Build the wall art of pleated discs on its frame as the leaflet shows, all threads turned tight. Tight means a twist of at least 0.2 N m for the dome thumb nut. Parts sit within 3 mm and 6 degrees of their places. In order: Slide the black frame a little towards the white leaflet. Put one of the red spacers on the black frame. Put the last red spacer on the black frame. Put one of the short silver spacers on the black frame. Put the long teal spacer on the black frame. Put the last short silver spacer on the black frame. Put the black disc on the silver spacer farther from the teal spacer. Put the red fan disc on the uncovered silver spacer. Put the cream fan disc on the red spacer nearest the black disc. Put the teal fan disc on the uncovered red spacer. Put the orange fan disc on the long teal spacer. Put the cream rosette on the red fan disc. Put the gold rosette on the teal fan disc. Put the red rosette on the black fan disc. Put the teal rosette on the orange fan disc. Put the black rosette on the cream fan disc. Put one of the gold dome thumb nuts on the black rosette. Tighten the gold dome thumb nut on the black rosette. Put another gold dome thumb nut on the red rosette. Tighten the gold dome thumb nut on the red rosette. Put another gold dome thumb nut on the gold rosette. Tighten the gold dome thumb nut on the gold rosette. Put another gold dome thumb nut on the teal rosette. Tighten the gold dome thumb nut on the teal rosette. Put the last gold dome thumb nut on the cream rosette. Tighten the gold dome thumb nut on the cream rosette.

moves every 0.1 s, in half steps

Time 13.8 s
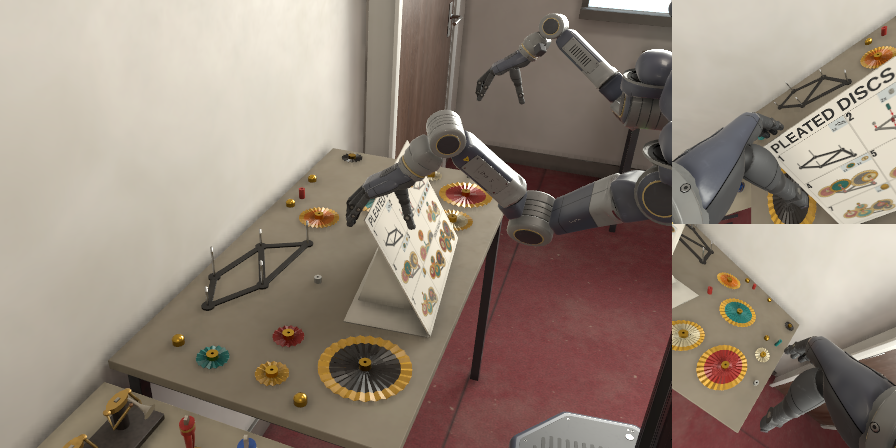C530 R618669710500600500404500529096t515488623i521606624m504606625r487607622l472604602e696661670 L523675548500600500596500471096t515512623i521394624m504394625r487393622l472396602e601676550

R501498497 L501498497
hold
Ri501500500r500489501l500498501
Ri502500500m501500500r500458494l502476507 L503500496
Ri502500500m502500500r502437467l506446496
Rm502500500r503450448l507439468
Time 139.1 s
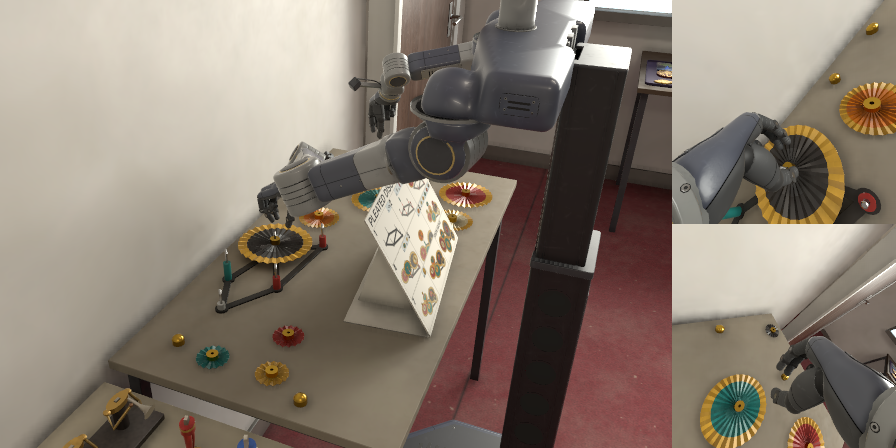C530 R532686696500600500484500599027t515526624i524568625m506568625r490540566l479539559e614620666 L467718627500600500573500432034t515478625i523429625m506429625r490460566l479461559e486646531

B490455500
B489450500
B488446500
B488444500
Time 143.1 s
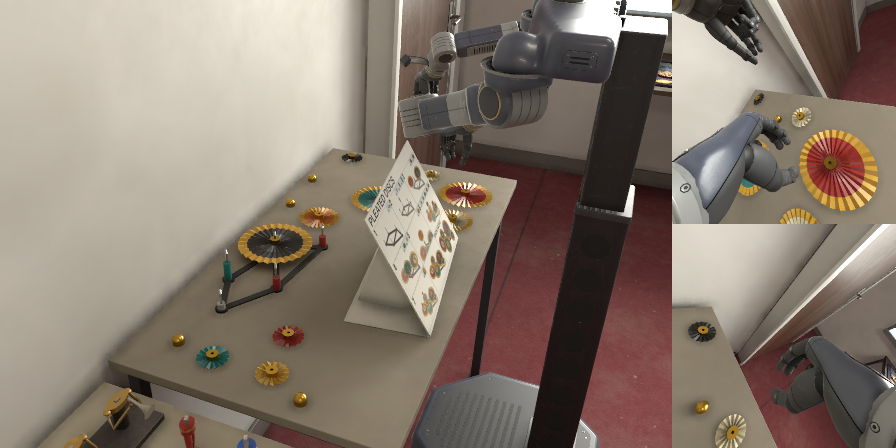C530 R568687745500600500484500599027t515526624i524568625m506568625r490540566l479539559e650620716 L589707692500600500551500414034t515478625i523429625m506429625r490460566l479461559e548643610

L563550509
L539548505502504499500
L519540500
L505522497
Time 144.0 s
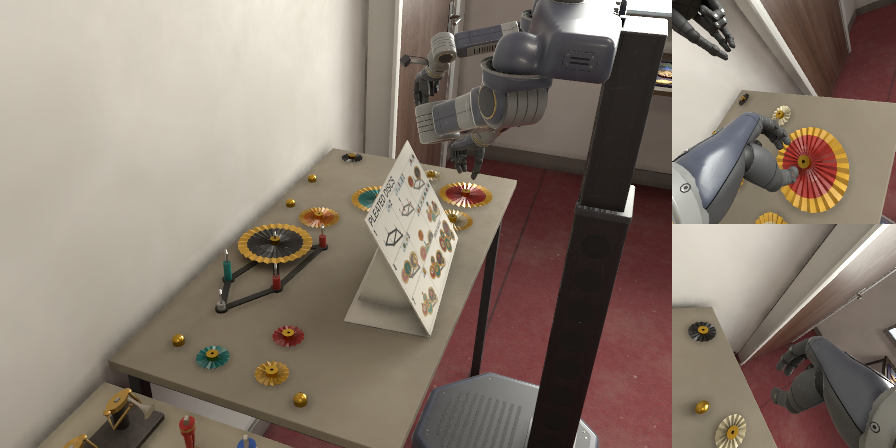C530 R568687745500600500484500599027t515526624i524568625m506568625r490540566l479539559e650620716 L596718693500600500549500413034t515478625i523429625m506429625r490460566l479461559e558648612

L502544499
L502552499501500502500e527512501
L501546497e526508502
L501532497
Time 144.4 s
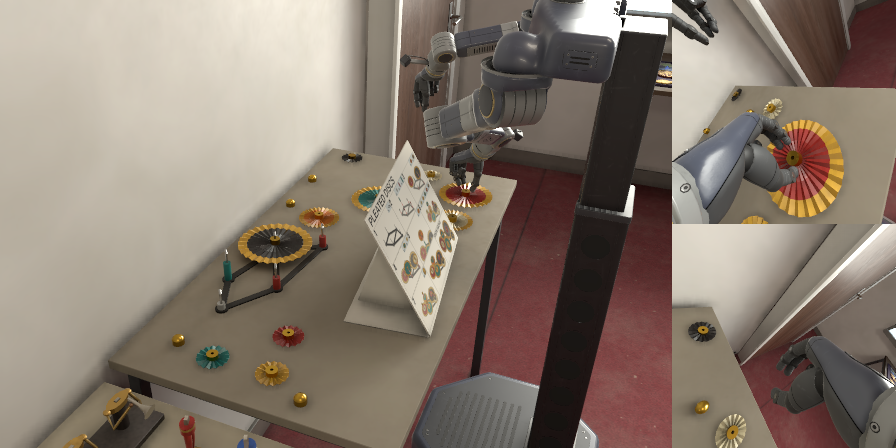C530 R568687745500600500484500599027t515526624i524568625m506568625r490540566l479539559e650620716 L597729693500600500549500413034t515478625i523429625m506429625r490460566l479461559e563651611

L501520497
L501514497
hold
hold
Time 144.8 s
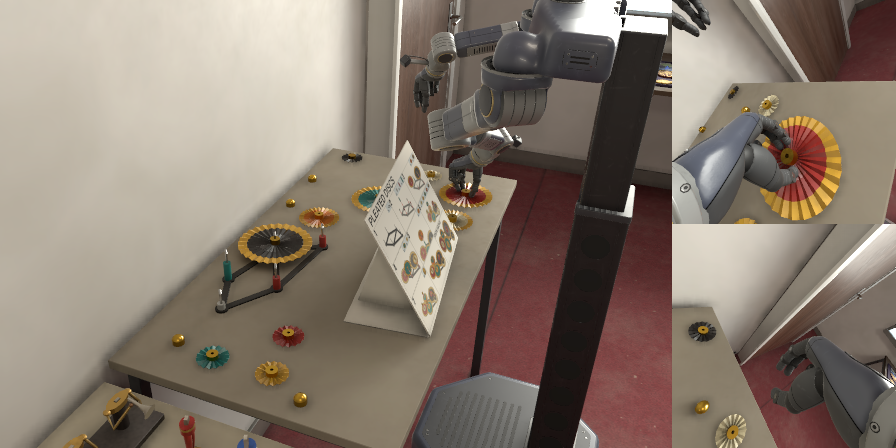C530 R568687745500600500484500599027t515526624i524568625m506568625r490540566l479539559e650620716 L597733693500600500549500413034t515478625i523429625m506429625r490460566l479461559e565652611

L501498497
hold
Lt500495500i500504500m500504500
Lt500494500i500505500
Li500505500m500505500
Lt500495500i500505500m500505500
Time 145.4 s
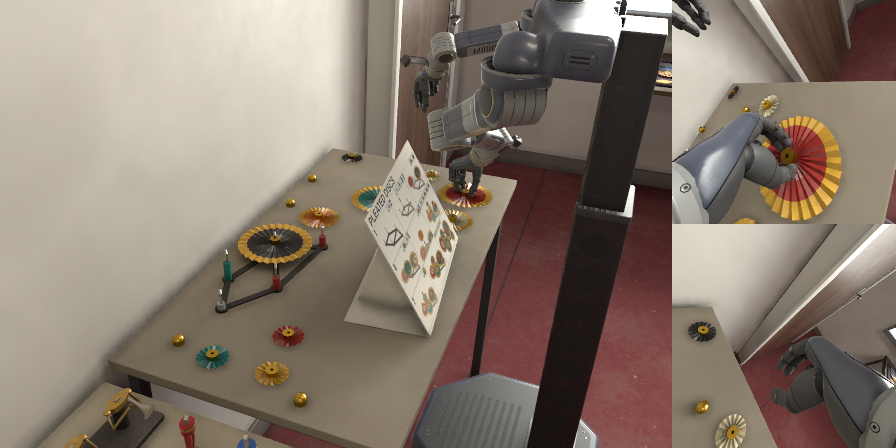C530 R568687745500600500484500599027t515526624i524568625m506568625r490540566l479539559e650620716 L597733693500600500549500413025t515473625i523434625m506433625r490460566l479461559e565652611

Lt500495500i500505500m500505500
Lt500498500i500505500m500505500
Lt500501500i500505500m500501500
Lt500494498i500502499m500502499
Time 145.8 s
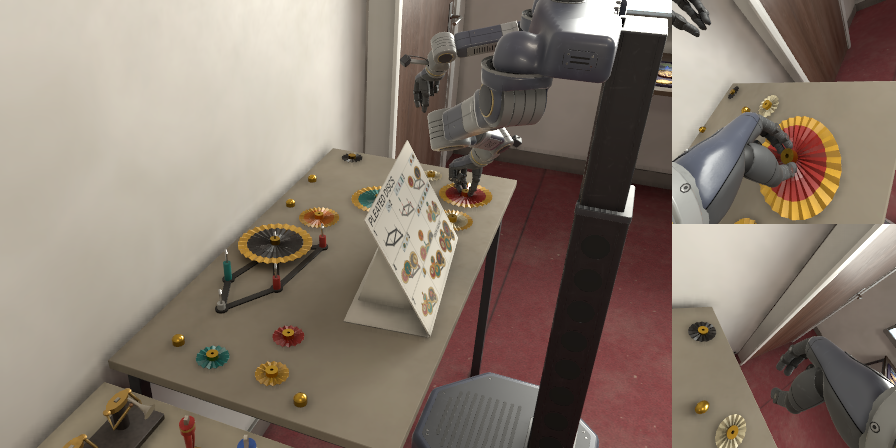C530 R568687745500600500484500599027t515526624i524568625m506568625r490540566l479539559e650620716 L597733693500600500549500413019t515472625i524438626m506437626r490460566l479461559e565652611

Lt501487496i499503498m500503498r500500497l500500498
Lt501482495i499504498m500506498
Lt501485496i499506498m499506497r500500497l501500497
Lm499507497r500500497
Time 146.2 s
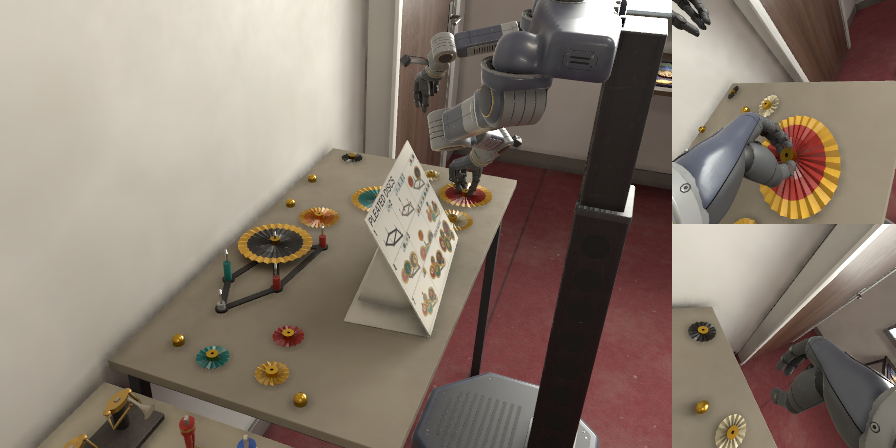C530 R568687745500600500484500599027t515526624i524568625m506568625r490540566l479539559e650620716 L597733693500600500549500413017t515469624i524438625m506437625r490460563l479461557e565652611

Lt501487496i499507498l501499498
Lr500500497l500500498
hold
L501496497r500500497l500500498
L498480497
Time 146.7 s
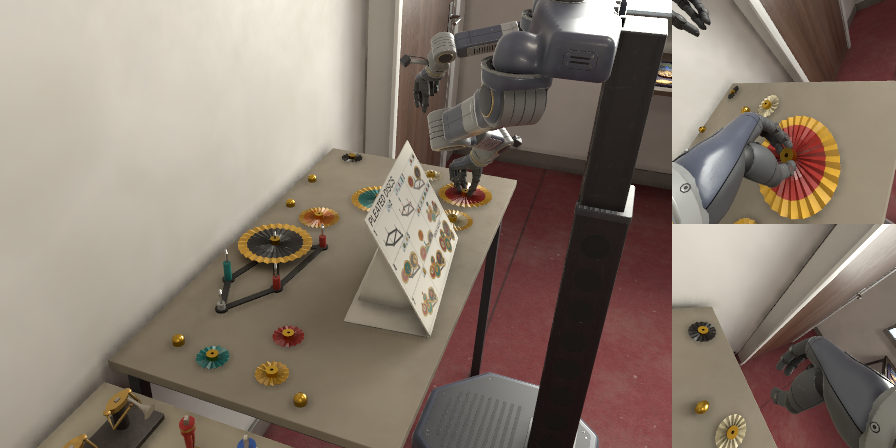C530 R568687745500600500484500599027t515526624i524568625m506568625r490540566l479539559e650620716 L597733693500600500549500413016t515469624i524438625m506437625r491460559l479461554e565652611

L492462498
L467450500499500498500r499499498l500499498
L441446501
L422442501e434476486
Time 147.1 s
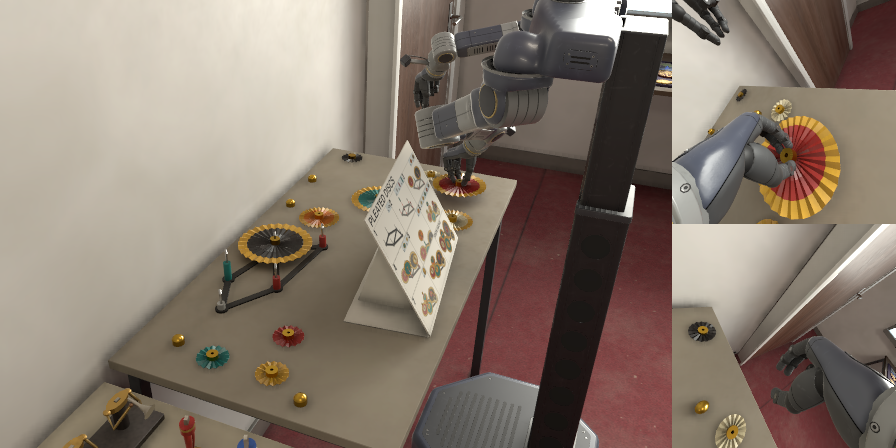C530 R568687745500600500484500599027t515526624i524568625m506568625r490540566l479539559e650620716 L590723694500600500549500413016t515469624i524438625m506437625r490459557l479459552e556649610

L413442502r500499499l500499499e434474484
L407442501e435476478
L407444497e439474476
L407444497r500498499
